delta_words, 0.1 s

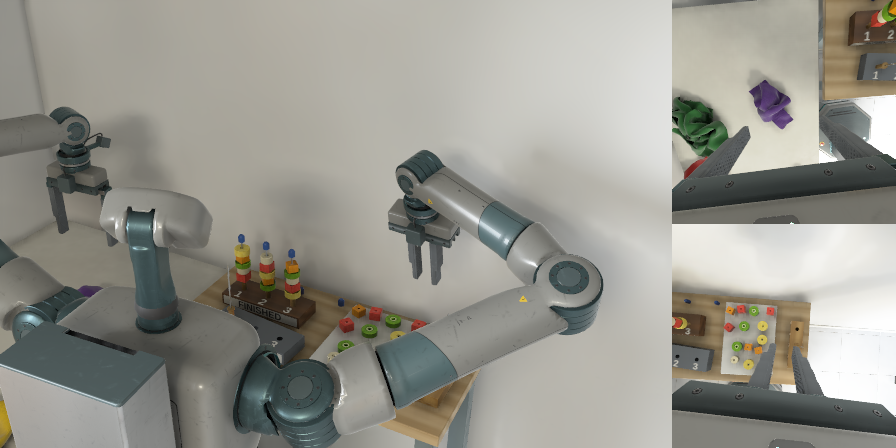R 189 832 1286, 13 96 23, 85 1 -53, 30. L -556 860 1491, 0 100 0, 92 0 -40, 128. Base. Camera 1090, 0 49 87, 100 -1 0

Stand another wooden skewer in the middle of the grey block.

R right 45 down 29 near 18 cw 1 L right 0 tipaway 0 B500500500
